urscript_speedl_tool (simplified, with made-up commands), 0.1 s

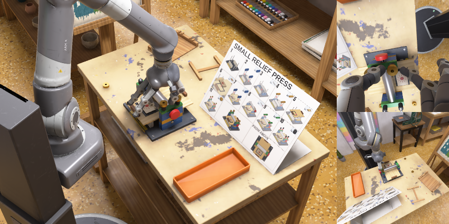R -22 1155 1202, 0 100 0, -95 0 -32, 35, tips 0 -30 176, 30 110 168, 0 28 178, -30 114 166. Base. Camera 1305, 0 71 71, 100 0 0

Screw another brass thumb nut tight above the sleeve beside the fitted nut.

speedl(in_tool([0.000, 0.000, 0.000, 0.00, 0.00, 0.00]), a=5)
rq_move(195)
set_thumb([0.000, 0.000, 0.000])
set_index([0.000, 0.024, -0.022])
set_middle([0.000, 0.000, 0.000])
set_ring([0.000, 0.014, -0.011])
set_base([0.000, 0.000, 0.00])
